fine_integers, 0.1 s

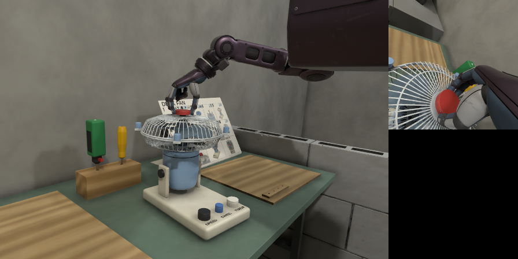R 490 1 271, 5 3 -100, 51 86 5, 35, tips 13 14 104, 20 62 105, 5 62 105, -8 36 47, -18 35 43. Base. Camera -127 381 363, 81 -55 -20, -56 -83 4
49046,72,27108,8174,29934,618,3547,1309,1381,10439,2029,6175,10538,495,6202,10497,-814,3624,4662,-1845,3535,4279,0,0,0

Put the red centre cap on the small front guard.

49025,120,26737,8177,29940,611,2071,1411,3490,9946,1934,5183,10336,504,5081,10141,-822,3600,4674,-1808,3501,4283,-1,7,5
